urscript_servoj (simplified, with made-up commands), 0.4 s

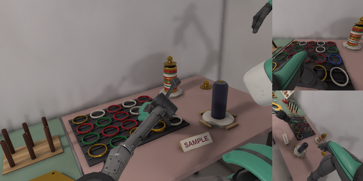R joints 157 51 -62 92 -68 112 -153, 420 -198 365, 0 -1 -100, 87 50 -1, 96, tips 15 -12 123, 21 106 124, 4 106 125, -13 107 122, -28 104 102. L joints 127 72 -90 131 58 -65 104, 590 169 61, 31 -48 -82, -89 -45 -7, 86, tips 15 4 125, 24 -97 125, 6 -98 125, -10 -41 66, -21 -39 59. Torso joints 56. Base. Camera -43 504 507, 84 -35 -41, -41 -91 -9
right: servoj([2.7457, 0.8871, -1.0864, 1.6032, -1.1891, 1.9561, -2.6748])
right: rq_move(0)
right: set_thumb([0.015, -0.012, 0.123])
right: set_index([0.021, 0.106, 0.124])
right: set_middle([0.004, 0.106, 0.125])
right: set_ring([-0.013, 0.107, 0.122])
right: set_little([-0.028, 0.104, 0.102])
left: servoj([2.2107, 1.2646, -1.5670, 2.2865, 1.0108, -1.1323, 1.8143])
left: rq_move(26)
left: set_thumb([0.015, 0.004, 0.125])
left: set_index([0.024, -0.097, 0.125])
left: set_middle([0.006, -0.098, 0.125])
left: set_ring([-0.010, -0.041, 0.066])
left: set_little([-0.021, -0.039, 0.059])
set_torso([0.056])
set_base([0.000, 0.000, 0.0000])

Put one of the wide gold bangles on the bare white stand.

left: servoj([2.1468, 1.2701, -1.5946, 2.2941, 0.9203, -1.0883, 1.8522])
left: rq_move(27)
left: set_middle([0.006, -0.097, 0.125])
set_base([0.000, 0.000, 0.0001])
